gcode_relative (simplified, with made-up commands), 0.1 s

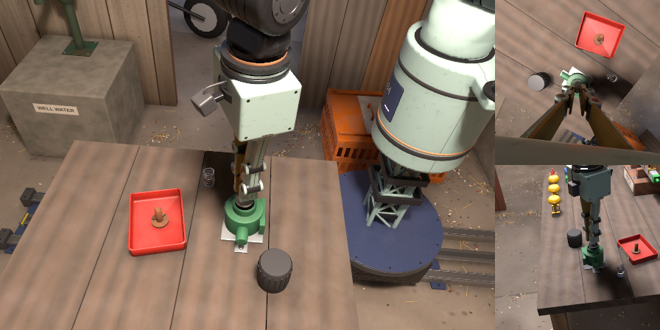R 528 512 111, 0 0 -100, 41 -91 0, 12. Camera 521 946 620, 1 -69 -73, -100 -7 5

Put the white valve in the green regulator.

G91 G1 X0.1 Y0.1 Z-2.0 A0.0 B0.0 C0.0 S8.3
